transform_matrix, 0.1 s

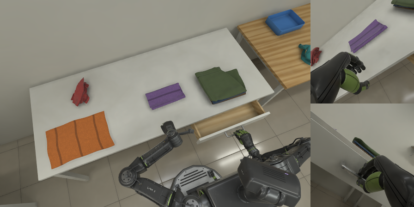R 311 -342 712, 74 1 -67, 67 2 74, 1, tips 16 38 124, 23 54 125, 4 54 126, -12 56 122, -27 53 110. L 458 123 906, 0 -7 -100, -100 5 0, 31, tips 15 -24 124, 21 -70 125, 4 -70 125, -13 -70 121, -27 -72 109. Base. Camera 149 324 2066, 41 -14 -90, -36 -93 -2
right matrix: -0.020 0.668 0.744 0.311 1.000 0.015 0.013 -0.342 -0.002 0.744 -0.669 0.712; gripper: 0.001; thumb: 0.016 0.038 0.124; index: 0.023 0.054 0.125; middle: 0.004 0.054 0.126; ring: -0.012 0.056 0.122; little: -0.027 0.053 0.110
left matrix: -0.046 -0.999 0.000 0.458 -0.997 0.046 -0.069 0.123 0.069 -0.004 -0.998 0.906; gripper: 0.031; thumb: 0.015 -0.024 0.124; index: 0.021 -0.070 0.125; middle: 0.004 -0.070 0.125; ring: -0.013 -0.070 0.121; little: -0.027 -0.072 0.109
base: 0.000 0.000 0.000

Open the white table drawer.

right matrix: -0.014 0.664 0.747 0.289 1.000 0.010 0.010 -0.343 0.000 0.747 -0.664 0.716; gripper: 0.000; thumb: 0.021 0.078 0.101; index: 0.019 0.034 0.115; middle: 0.005 0.043 0.119; ring: -0.012 0.051 0.120; little: -0.027 0.050 0.108
left matrix: -0.047 -0.999 0.002 0.458 -0.996 0.046 -0.070 0.123 0.070 -0.005 -0.998 0.907
